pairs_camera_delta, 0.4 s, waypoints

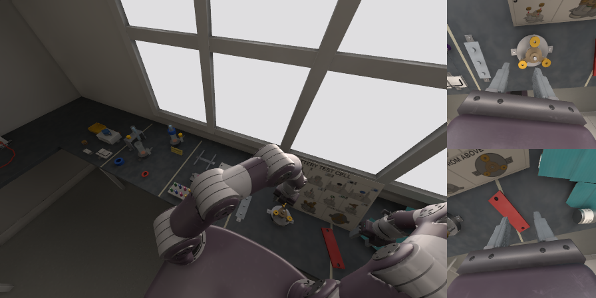R 606 398 691, -1 67 75, 86 39 -34, 50. L 285 268 779, 1 67 75, 77 47 -43, 50. Base. Camera 916, 0 -66 -75

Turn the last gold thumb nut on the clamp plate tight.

R: position x=+0 y=+0 z=+0 rotation rx=+0.0 ry=+0.1 rz=-0.1 | L: position x=-79 y=-52 z=+44 rotation rx=+0.3 ry=-9.9 rz=-10.3
